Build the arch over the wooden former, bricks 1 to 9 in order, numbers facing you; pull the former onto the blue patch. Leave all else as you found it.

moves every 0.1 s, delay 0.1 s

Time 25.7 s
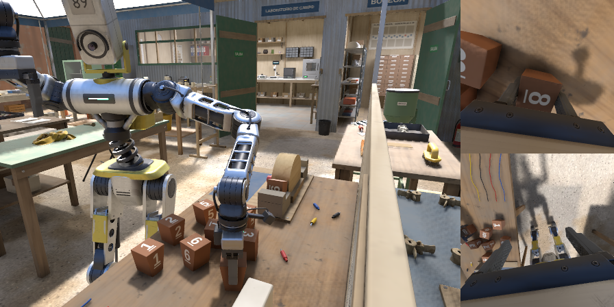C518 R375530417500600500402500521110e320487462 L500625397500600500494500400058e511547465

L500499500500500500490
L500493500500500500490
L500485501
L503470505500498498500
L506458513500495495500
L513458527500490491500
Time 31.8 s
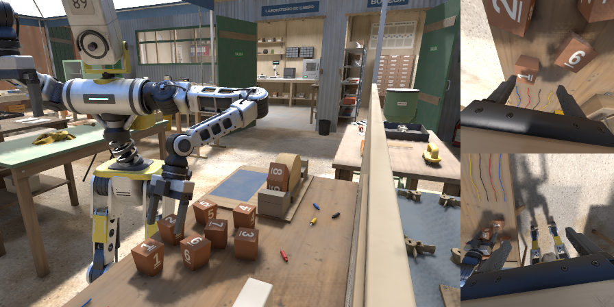C518 R375530417500600500402500521110e320487462 L451605411477589461586499448082e518534475

L478507491492501506500
L487505495495500503500
L494502498498500501500
L498501500
hold
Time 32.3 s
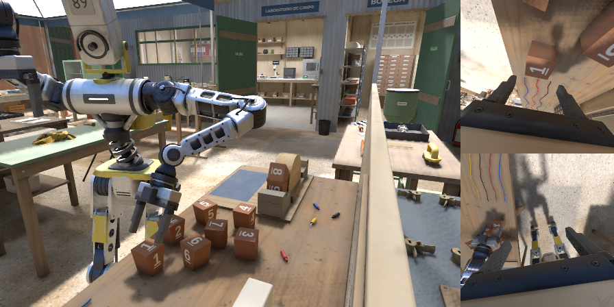C518 R375530417500600500402500521110e320487462 L444607409472584454585500448082e516538472

hold
L500506500
L500514500
L499524501
L500531501
L500531500
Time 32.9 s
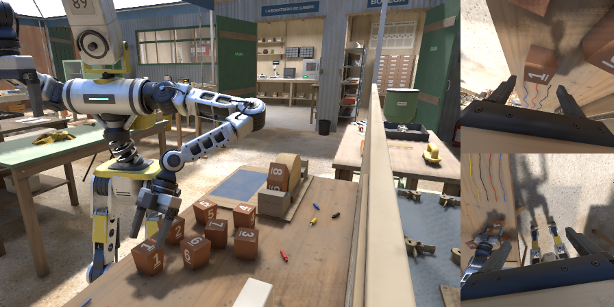C518 R375530417500600500402500521110e320487462 L444614409472584454585500448082e515542471

L500526500499500500500
L500518500e498504496
L500509500e498502497
L500502499
L500501501
